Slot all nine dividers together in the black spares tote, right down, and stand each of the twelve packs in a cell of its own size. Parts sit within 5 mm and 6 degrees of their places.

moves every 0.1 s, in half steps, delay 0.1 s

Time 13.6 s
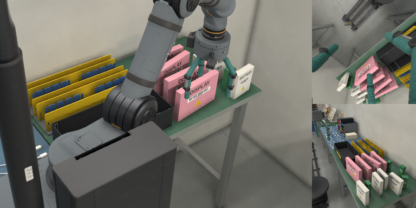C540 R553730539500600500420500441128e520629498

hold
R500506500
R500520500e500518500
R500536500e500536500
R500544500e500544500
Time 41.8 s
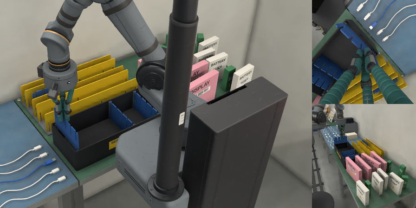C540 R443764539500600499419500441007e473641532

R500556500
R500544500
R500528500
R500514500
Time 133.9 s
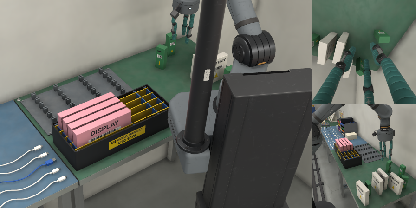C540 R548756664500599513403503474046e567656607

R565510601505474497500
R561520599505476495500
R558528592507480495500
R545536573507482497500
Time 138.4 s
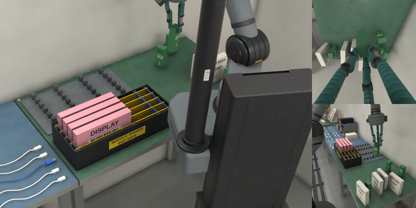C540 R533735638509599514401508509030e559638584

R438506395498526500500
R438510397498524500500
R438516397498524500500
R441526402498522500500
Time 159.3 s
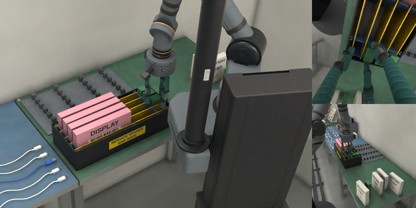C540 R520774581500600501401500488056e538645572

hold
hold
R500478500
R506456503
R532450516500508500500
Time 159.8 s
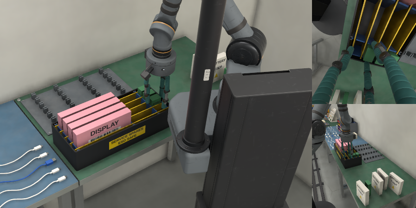C540 R520771581500600501401500487056e542641571

R561454534500516500492e583470501
R587466549498524500500e594478511
R604480556498528498500e593490515
R607490558500532498500e587496516
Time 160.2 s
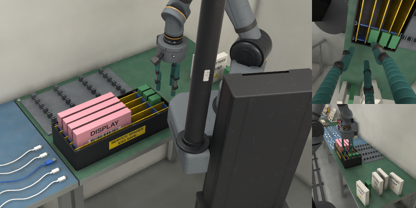C540 R534763588499600500400499501048e561637573

R607494558500534498500
R607498558500538500500
R607500560500538500500
R607500560500538498500
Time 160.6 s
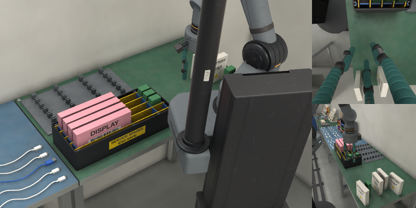C540 R555761599499600500403499524048e574637576

R607500560500538498500
R607500560500538498500
R607502560501536496500
R607504558501532496500
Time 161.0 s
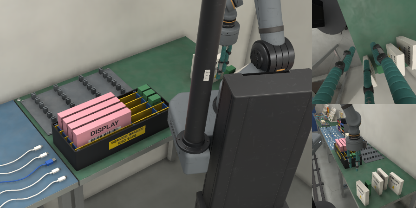C540 R581761613499600499415500553048e592639583

R601504557502530498500
R588506551502524498500
R572508540500518498500
R549512529501512496500
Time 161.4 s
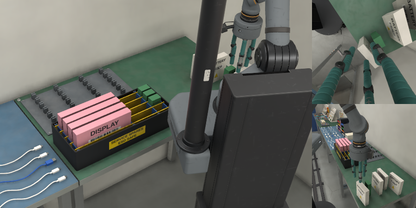C540 R601763624499600499427500569048e603643589

R529512520503506496500
R512506510502502498500
hold
R500500500
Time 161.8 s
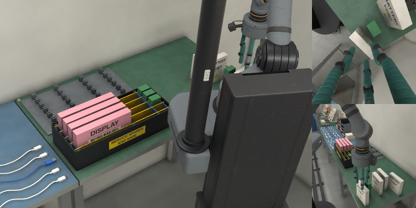C540 R607764628500600499431500572048e605645591

hold
R498504500
R498520500
R498536500
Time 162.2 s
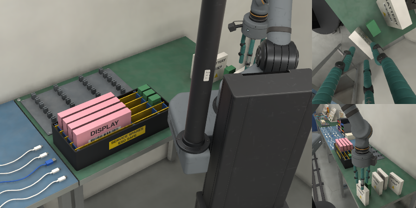C540 R607765628500600500431500572048e605646592

R498540500
R500532500
R500518500
hold
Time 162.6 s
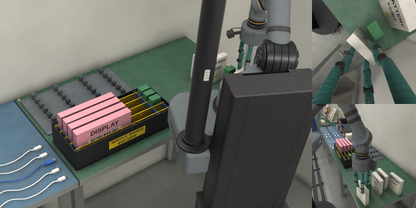C540 R607773628500600499430501572048e605650596

R500500500
R500500500502500498480
hold
R500500500500500500500
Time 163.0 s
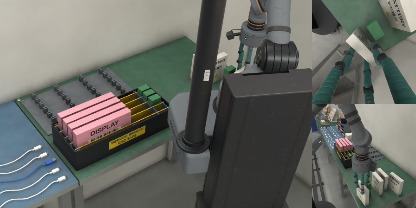C540 R607773628501600500431500572046e604649595

hold
hold
hold
R500500500
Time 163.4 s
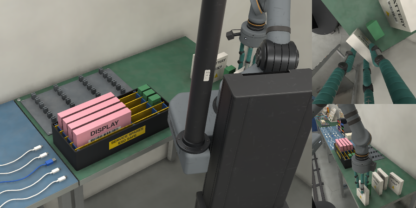C540 R607773628501600500430500572039e605650596

hold
hold
R500476500
R498450500
R491420496
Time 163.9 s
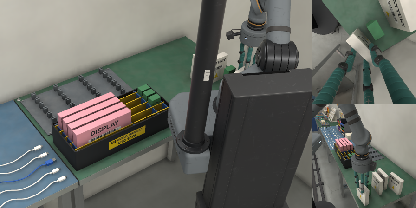C540 R607770628501600500430500572038e604646592

R481400490500502500500e491452437
R464394485498504500500e484452432
R445402478
R424420472498502500500
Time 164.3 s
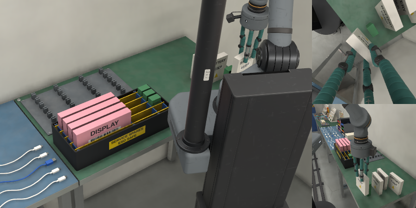C540 R601749625501600501432500573038e601636578

R408436467498504500500
R397456461498504502500
R392472458498504502500
R388486457498504502500
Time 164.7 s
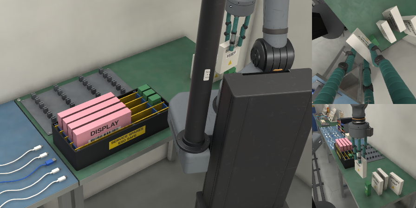C540 R581736618501600500433500575038e592631569

R386494457498504502500
R388498457
R388498457500504502500
R388500455
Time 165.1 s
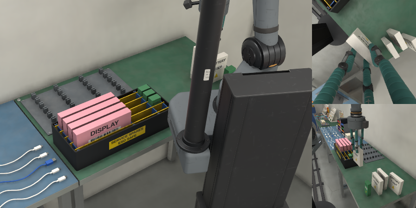C540 R557735609501600500435501576038e581629566

R388500457500504502500
R390500457
R390498457500504502500
R390500457
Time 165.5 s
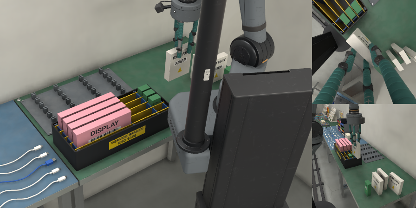C540 R533735600501600500438500578038e568630567

R390502457498502500500
R392502458498502500500e428516503
R395504460500502502500
R411506465
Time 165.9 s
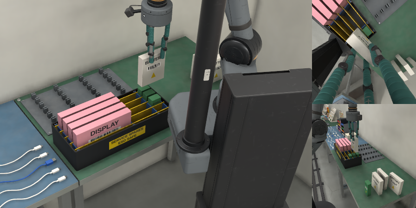C540 R509735591502600500440502580038e551633567

R428506472499502504500
R450508483
R471510491
R489506496
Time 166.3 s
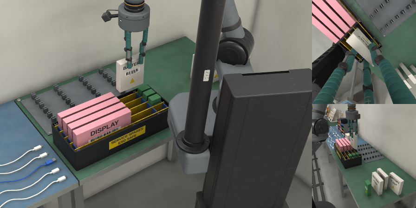C540 R495737586501600499440501580038e542635567

hold
hold
hold
R500506500502500498500
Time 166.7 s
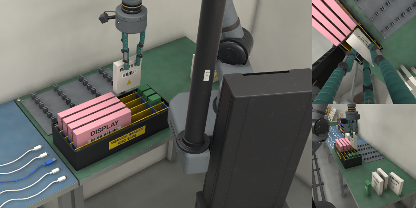C540 R494738585500600499440501580038e542635567

R498514500
R498532500502500498500
R500548500
R502552500
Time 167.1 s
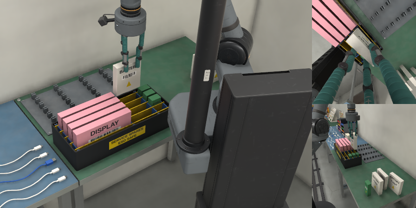C540 R494743585502600501440500580038e538637568

R502546500
R500536500
R500534500
R500546500
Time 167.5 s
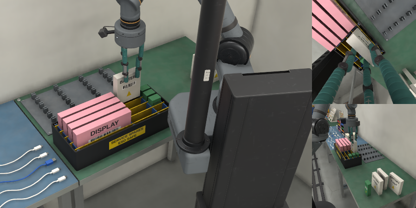C540 R494753585501600501441500580038e534640569

R500560500
R500566500
R500564500
R500550500
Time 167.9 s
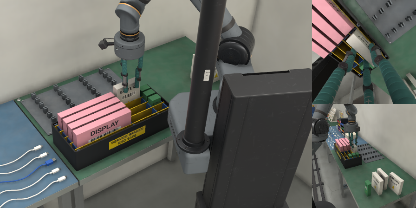C540 R494766585502600501441500580038e527647572

R500532500
R502514500
hold
hold
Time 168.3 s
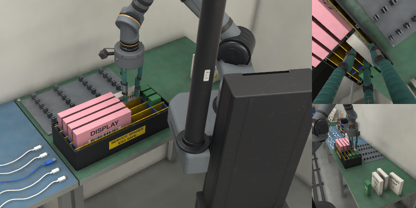C540 R494772585501600501441500580038e525650573

hold
R498500500500500500510
hold
hold
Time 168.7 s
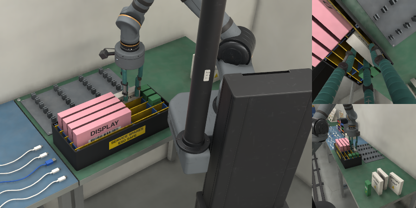C540 R494772585501600501441500580043e525650573

hold
hold
hold
R500480500
R506460503
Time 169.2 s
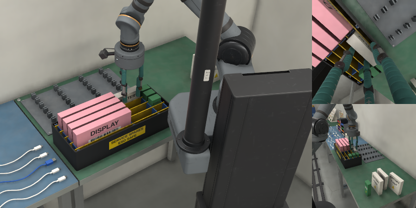C540 R494772585501600501441500580048e526649572

R534460514500492500500
R568472531500484500513
R592484543500478500500
R605492550498474500500
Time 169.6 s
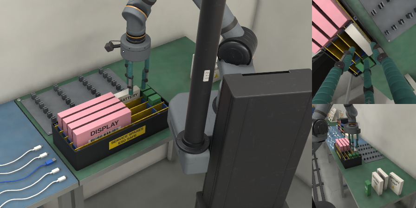C540 R504764590501600501434499575051e538643574

R609496551498470498500
R611498551500466498500
R611500551500464498500
R611500551498462498500
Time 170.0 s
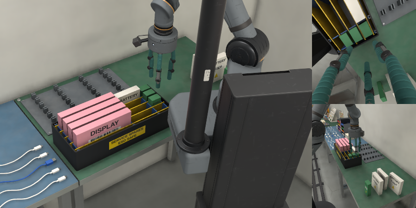C540 R527763600500600501418500558061e555640580

R609500551500462500500
R609500551500460500500
R611500551500460498500
R611500551500462498500
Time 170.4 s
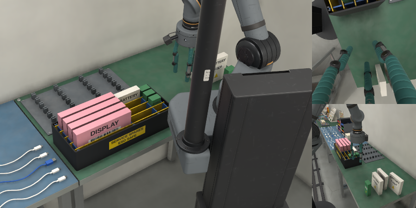C540 R551763611500600500405500532061e571640585

R609502551500464498500
R609502551500464498500
R609506551500466498500
R603510549500470498500
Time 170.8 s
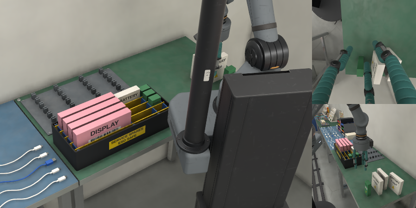C540 R575764622500600500400500505061e587642590

R590514541500476498500
R571516533502482498500
R547520523502488498500
R524520513
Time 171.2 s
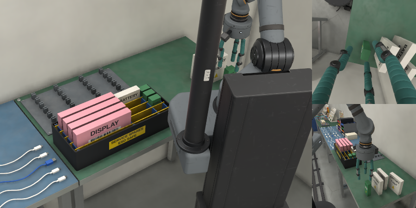C540 R593767630500600500401500489061e596647595

R509512504500498498500
R502502502
hold
hold
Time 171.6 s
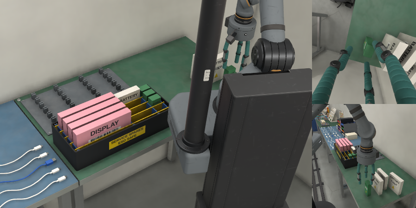C540 R595769631500600500401500487061e597648596

R498516500e504514503
R498532500502502500500e504524509
R500534500e502522513
R500526500e499516514
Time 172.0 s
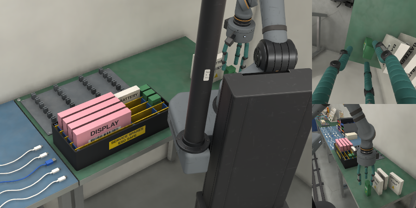C540 R595773631501600500401501488061e597651598

R500514500
hold
hold
R500500500500500500473
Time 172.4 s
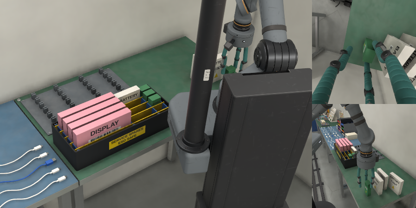C540 R595776631500600501401501488061e597652599

hold
hold
hold
hold
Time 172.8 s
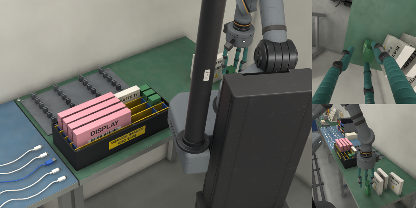C540 R595776631500600501401501488048e597652599

hold
hold
hold
hold
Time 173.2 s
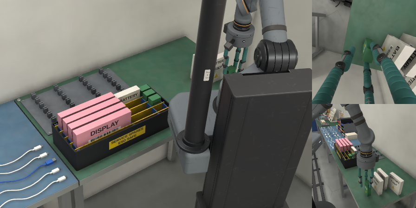C540 R595776631500600501401501488046e597652599

hold
R500476500
R496450497
R486420487
R474404477
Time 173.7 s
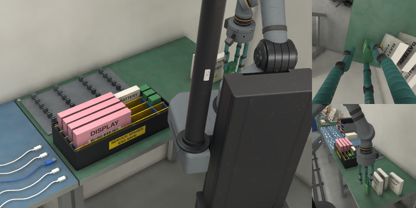C540 R594766630500600501401500488046e597646593

R452406461
R435422445
R419444434
R410462426
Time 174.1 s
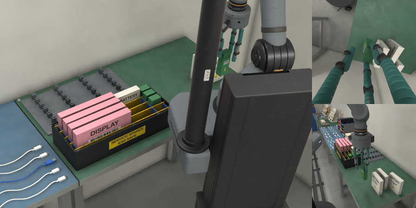C540 R581749620501600502401501488046e591635577

R406478424
R405488421
R405496421
R405500421
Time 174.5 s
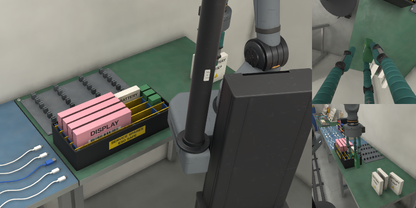C540 R561745603501600502401501488046e583630567

R405502419
R403502419496502501500
R405502421
R408506424
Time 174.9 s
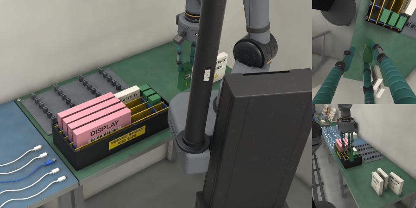C540 R541746587502600501401502489046e573629563

R421508435
R435508445
R454510461
R472512477
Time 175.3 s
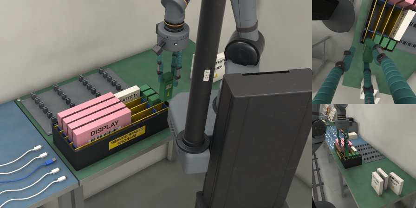C540 R527747575502600500401502489046e563630561

R486508489
R496502497500500502500
hold
R500500500
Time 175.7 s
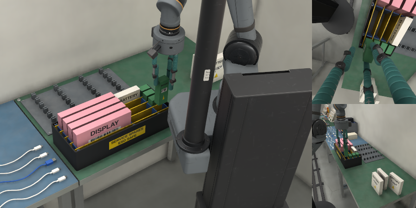C540 R525748574501600500401501489046e561630561

hold
R498506502
R498512502500502502500
R500522502e493510507
